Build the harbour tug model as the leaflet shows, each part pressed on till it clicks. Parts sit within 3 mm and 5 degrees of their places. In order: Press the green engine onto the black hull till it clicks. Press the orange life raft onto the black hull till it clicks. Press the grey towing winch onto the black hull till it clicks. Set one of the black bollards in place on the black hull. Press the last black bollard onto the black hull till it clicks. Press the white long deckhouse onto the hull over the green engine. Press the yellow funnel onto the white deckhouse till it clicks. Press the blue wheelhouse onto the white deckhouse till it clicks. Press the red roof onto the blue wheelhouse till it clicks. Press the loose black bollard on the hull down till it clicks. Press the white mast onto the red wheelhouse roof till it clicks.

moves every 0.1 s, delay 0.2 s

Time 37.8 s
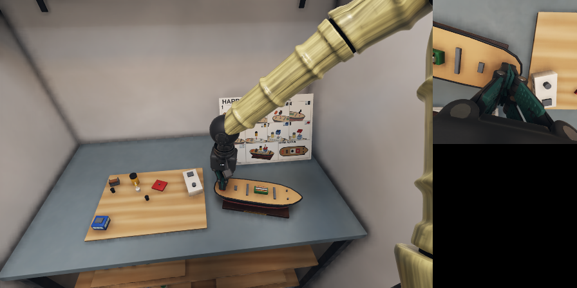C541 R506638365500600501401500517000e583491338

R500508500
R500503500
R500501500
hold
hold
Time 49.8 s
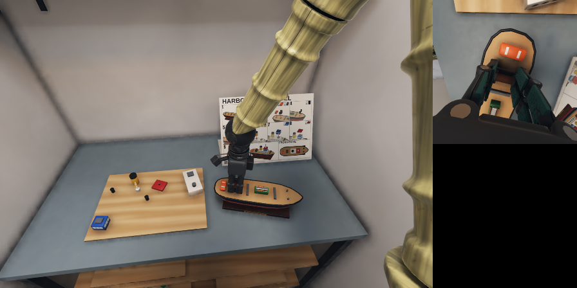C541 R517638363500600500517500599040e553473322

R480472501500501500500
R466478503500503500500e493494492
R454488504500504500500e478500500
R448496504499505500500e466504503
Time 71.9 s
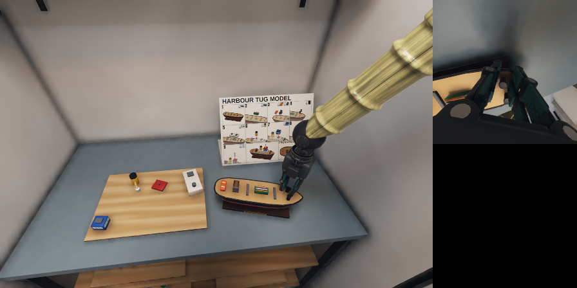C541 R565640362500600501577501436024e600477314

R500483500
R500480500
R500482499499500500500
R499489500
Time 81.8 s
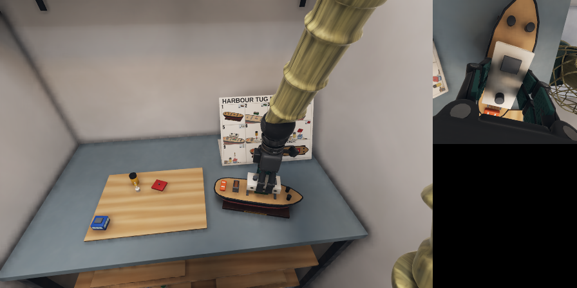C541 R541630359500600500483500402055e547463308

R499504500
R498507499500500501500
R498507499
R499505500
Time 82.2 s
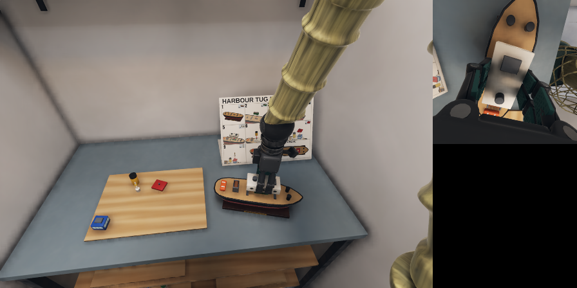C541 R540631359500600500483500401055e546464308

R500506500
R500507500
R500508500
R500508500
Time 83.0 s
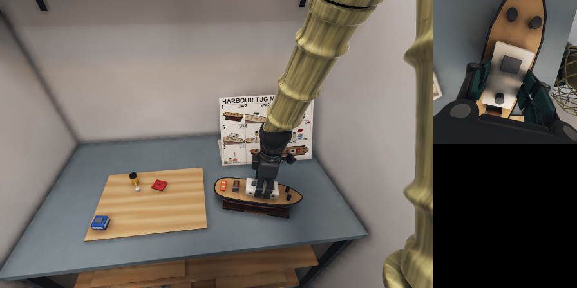C541 R540637359500600500483500401055e546468315

R499510500
R499512500
R499513500
hold
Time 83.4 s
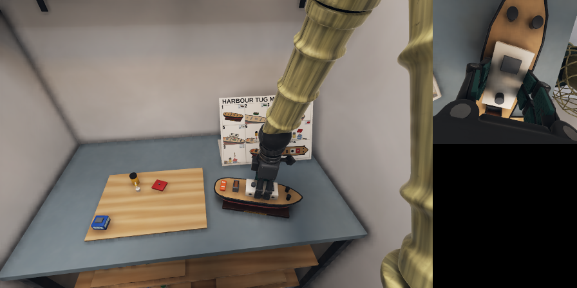C541 R540638360500600500483500401055e546469317

hold
hold
R500505500
R500500500
R500498500e505499499
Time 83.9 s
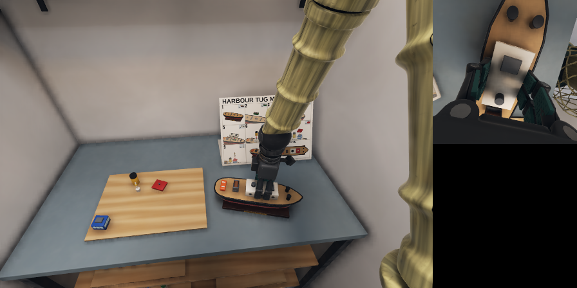C541 R540639360500600500483500401055e546469317

hold
hold
R499499500500500500510
R499500500
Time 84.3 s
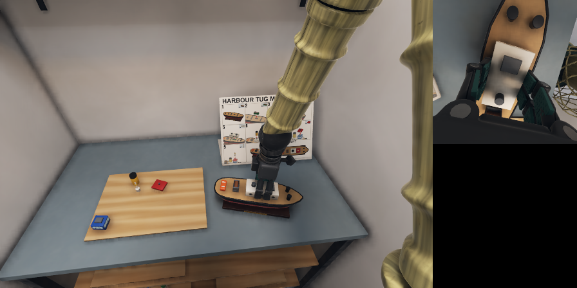C541 R540638359500600500483500401055e546468316

hold
R500499500
R500489500
R499477500500499500500
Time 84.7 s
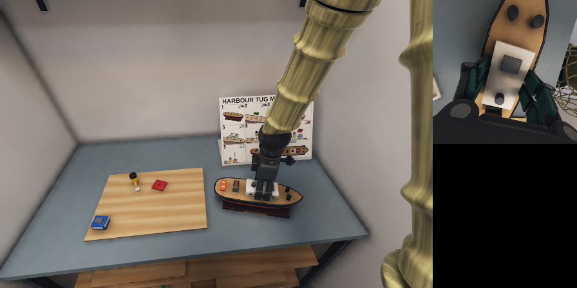C541 R540639359500600500483500401065e546469316

R494466500500497500500
R487462502500494500500
R475472505499489500500e498488480
R464487507499484500500e494498495
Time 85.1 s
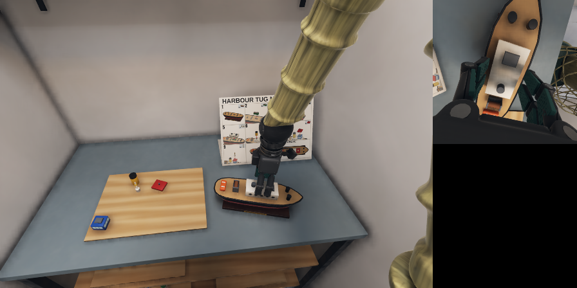C541 R539629360500600501485501401065e547463308

R460496510499482500500e490503503
R459497509500482500500e489504506
R459497508500482501500e490504507
R459498507500482501500e490506509
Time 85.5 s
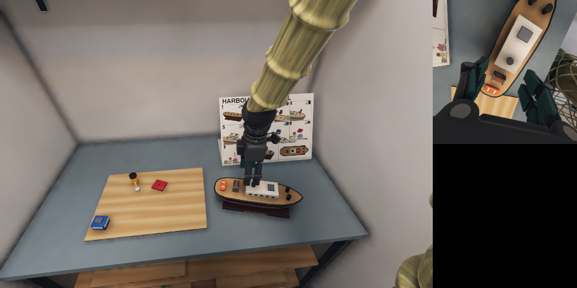C541 R525621362500600500506500400065e543460302

R459500509500482500500e490508510
R459502509500482501500e489509512
R459503508500482501500e489510513
R459503508500482501500
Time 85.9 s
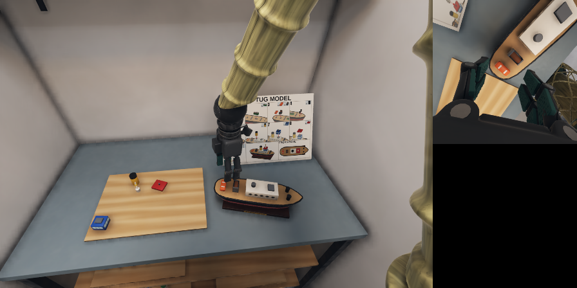C541 R507620366500600500533500406065e538463306

R460504508500481501500
R460504509500482500500
R459505509500482500500
R459505508500482501500
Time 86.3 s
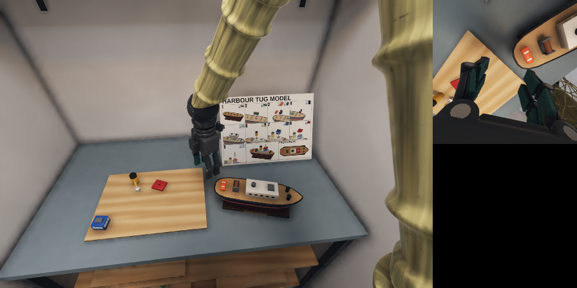C541 R489622370500600500559500419065e532468312

R459506508500482501500e490516518
R460506508500482501500
R460507508500482501500
R459508508500482500500
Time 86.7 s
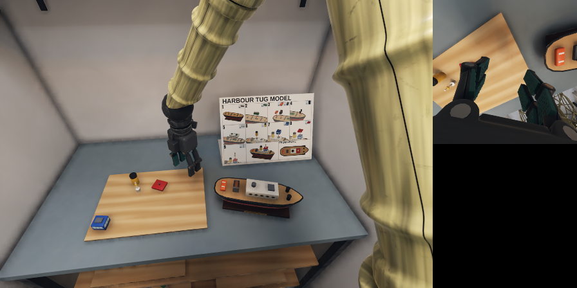C541 R471624374500600499578499438065e526474318

R458509508500482500500
R459509508500482501500e485522517
R460509508501482501500e486523517
R460510508501482501500e484524516
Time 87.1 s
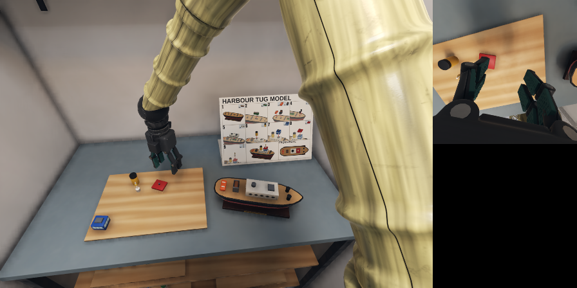C541 R453627377501600499592499462065e518483325

R459511508500482501500
R459511508500482501500
R460512508500482500500
R461513507501483500500
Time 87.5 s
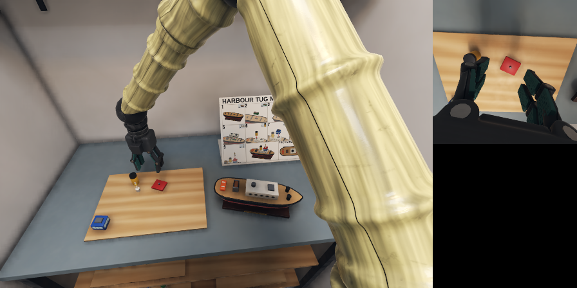C541 R436631381500600499599500489065e511493333

R469514506501486501500e485526512
R479513504500490501500e495523514
R491508502e500513509
Re501504503
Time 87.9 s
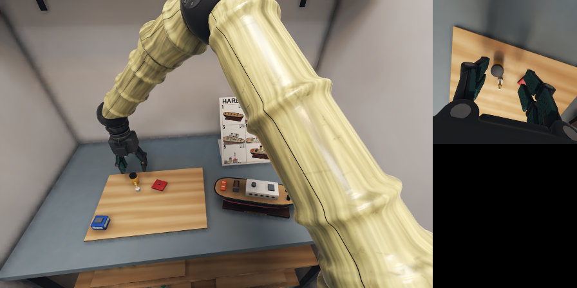C541 R420637384501600499599499514065e503506338

R499499499
hold
R500501500500500500477
R500507499
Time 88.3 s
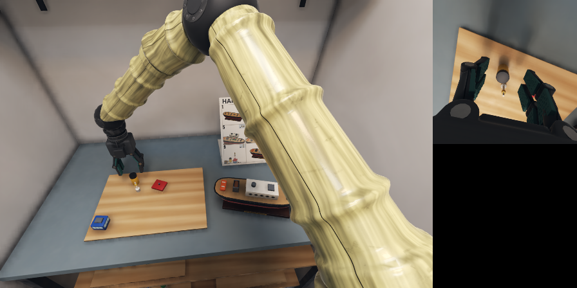C541 R417639385500600499598500518065e502509341

R500513498501500500500e502509507
R499517499e505515512
R500519500e502516511
R500516501e499511506
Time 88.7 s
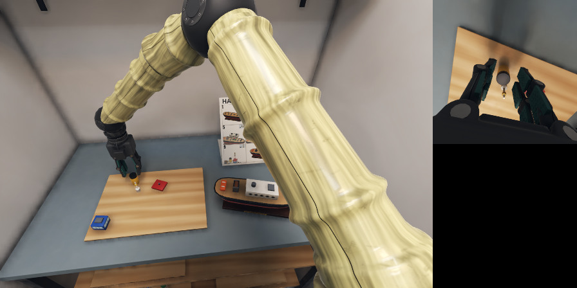C541 R417642384500600500598500518042e502511342

R500511500e498506502
R500505499e499502500
hold
R500500500
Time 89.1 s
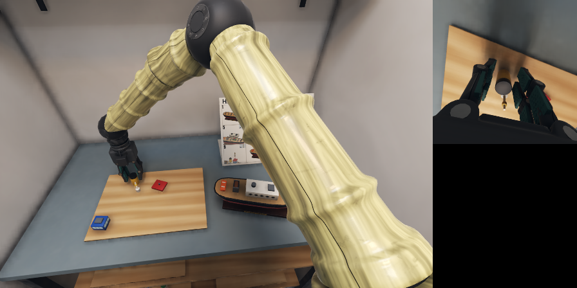C541 R417649384500600500598500518042e502517345

hold
R500500500500499500460
R500500500500499500460
R501500500500500500460
R500500500500500500470
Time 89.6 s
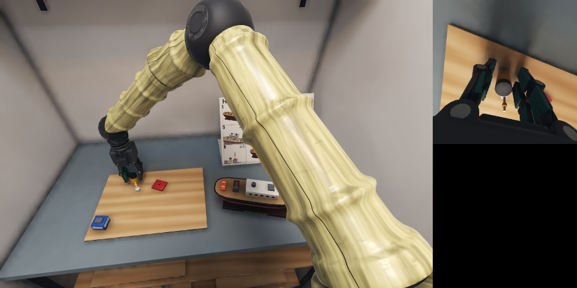C541 R417649384500600500598500518042e502517345

hold
hold
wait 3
R501489499
R502477499
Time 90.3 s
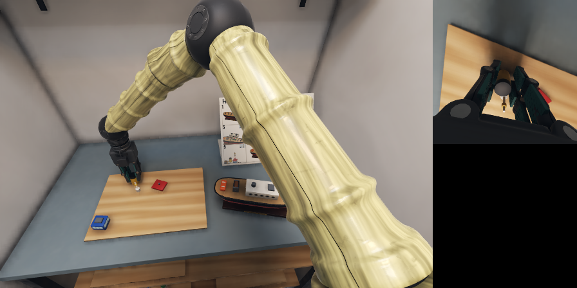C541 R417649384500600500598500519026e502517345

R507464499
R514459497
R526461495e531469493
R537469493
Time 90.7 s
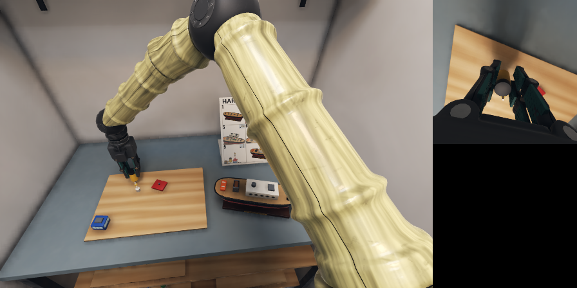C541 R418641384500600500598500518026e505511343

R545477493
R549483492
R551487491e542477494
R551488490e543479494
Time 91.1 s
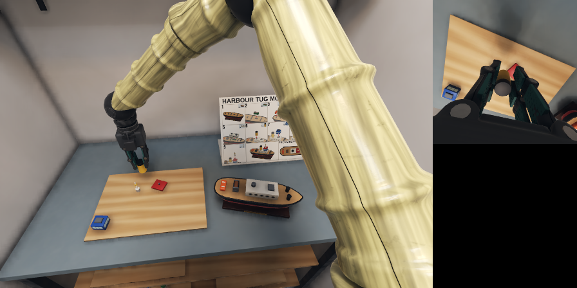C541 R432627381500600501598500519026e519497339

R551489490
R551490491
R551491491
R551492491e543486489
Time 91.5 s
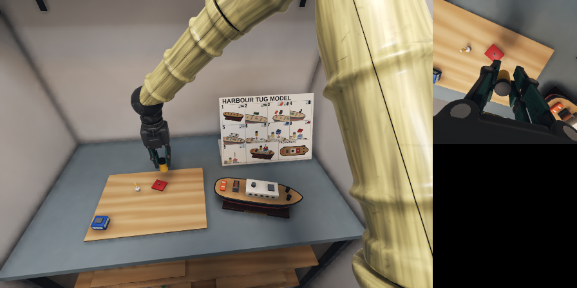C541 R454621377499600501598500519026e537486335

R552493491e544488489
R552494490e542488487
R552495490e541489486
R551496490
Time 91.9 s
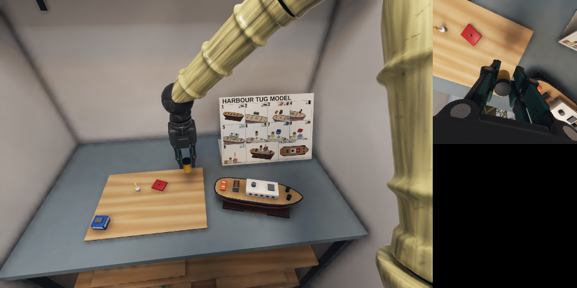C541 R477618373499600501598500519026e555479330

R551497491
R552498491e542495484
R552500491
R552501491
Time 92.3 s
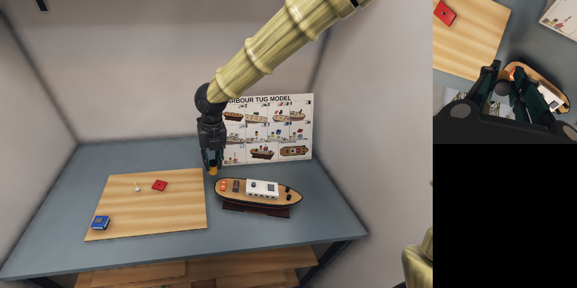C541 R499616369499600501598500519026e573475323

R549504491
R544507492e534503486
R533510494e525505493
R522511496499501500500e511503498
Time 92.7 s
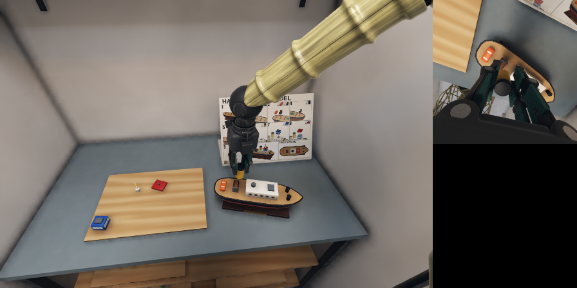C541 R522617365499600500598500519026e591474315

R510507499e502501500
R502502500500500499500e500500501
hold
hold
